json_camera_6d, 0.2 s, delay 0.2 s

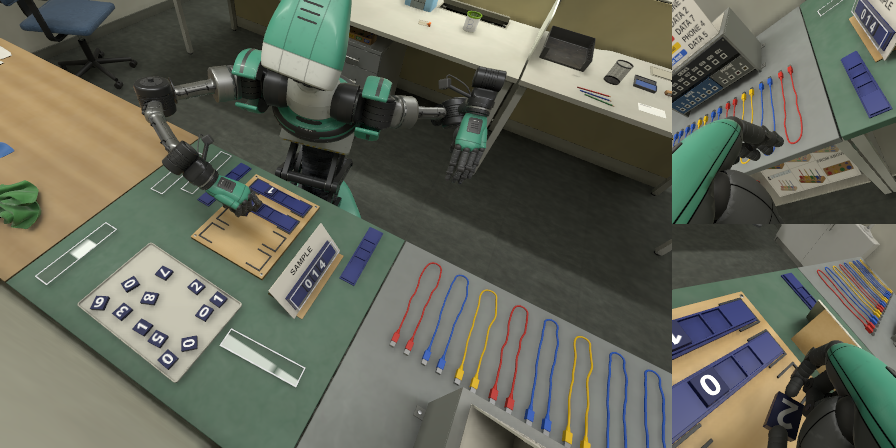R -260 -38 920, -3 58 81, 99 13 -6, 18, tips 17 24 107, 17 68 108, 6 45 63, -10 42 56, -22 41 51. L 322 -170 911, -9 59 80, 25 -77 59, 96, tips 15 12 123, 21 -106 124, 4 -106 125, -13 -107 122, -28 -104 102. Base. Camera 821, 9 -59 -81
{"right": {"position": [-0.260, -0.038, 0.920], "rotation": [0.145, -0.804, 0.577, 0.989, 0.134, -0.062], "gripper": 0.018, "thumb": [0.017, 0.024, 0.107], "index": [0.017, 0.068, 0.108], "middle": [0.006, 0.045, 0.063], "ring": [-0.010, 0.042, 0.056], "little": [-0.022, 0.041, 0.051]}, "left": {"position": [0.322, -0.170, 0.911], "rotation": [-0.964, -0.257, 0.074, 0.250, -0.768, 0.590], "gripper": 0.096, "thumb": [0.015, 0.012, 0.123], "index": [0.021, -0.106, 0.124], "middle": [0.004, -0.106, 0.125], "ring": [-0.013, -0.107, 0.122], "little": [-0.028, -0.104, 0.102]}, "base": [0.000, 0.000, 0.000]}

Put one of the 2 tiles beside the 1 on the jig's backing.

{"right": {"position": [-0.215, -0.077, 0.967], "rotation": [-0.464, -0.736, 0.492, 0.886, -0.388, 0.255], "gripper": 0.002, "thumb": [0.017, 0.031, 0.104], "index": [0.018, 0.061, 0.105], "middle": [0.006, 0.045, 0.063], "ring": [-0.010, 0.042, 0.057], "little": [-0.021, 0.041, 0.051]}, "left": {"position": [0.322, -0.170, 0.911], "rotation": [-0.964, -0.257, 0.074, 0.250, -0.768, 0.590], "gripper": 0.096, "thumb": [0.015, 0.012, 0.123], "index": [0.021, -0.106, 0.124], "middle": [0.004, -0.106, 0.125], "ring": [-0.013, -0.107, 0.122], "little": [-0.028, -0.104, 0.102]}, "base": [0.000, 0.000, 0.000]}
